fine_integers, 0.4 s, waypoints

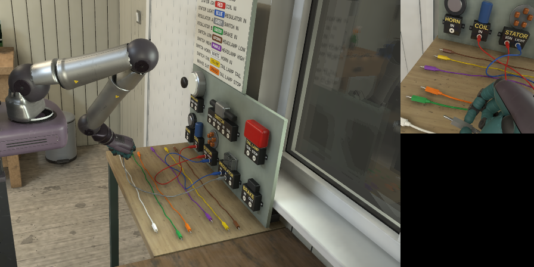R 385 86 49, 16 41 -90, 96 -29 4, 0, tips 18 34 107, 19 55 108, 7 44 65, -10 42 58, -22 41 53. Base. Camera -85 -1220 742, 49 78 -39, 86 -50 7
38522,8600,4875,-22816,-17109,-5619,8,1781,3444,10658,1864,5487,10833,686,4417,6540,-1029,4198,5813,-2157,4115,5267,0,0,0

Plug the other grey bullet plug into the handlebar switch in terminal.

43234,2436,9245,-25760,-13335,-5973,57,1789,3966,10439,1972,4947,10529,683,4414,6381,-1003,4269,5687,-2129,4165,5156,4,8,2
